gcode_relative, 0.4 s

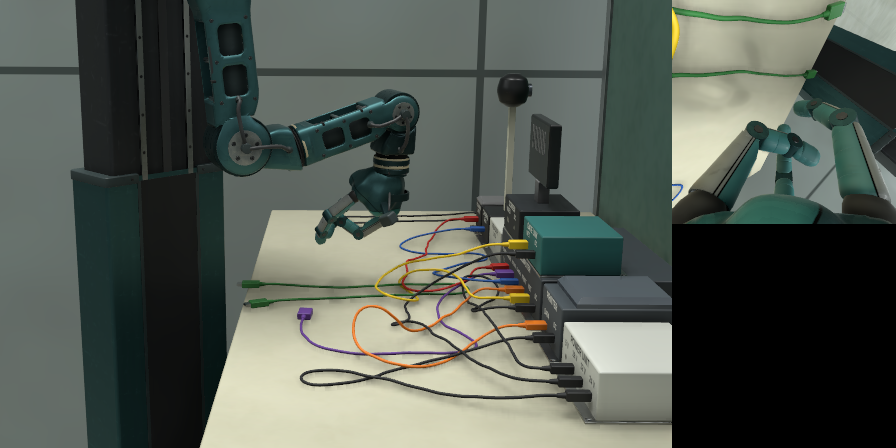R 105 206 84, -58 -34 -74, -64 -37 68, 32, tips 0 29 106, 19 11 152, -19 11 152. Base. Camera 1223 -898 480, -69 69 -23, 70 71 1

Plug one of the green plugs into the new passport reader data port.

G91 G1 X-57.1 Y-56.0 Z-27.6 A1.0 B-1.9 C17.6 S31.9
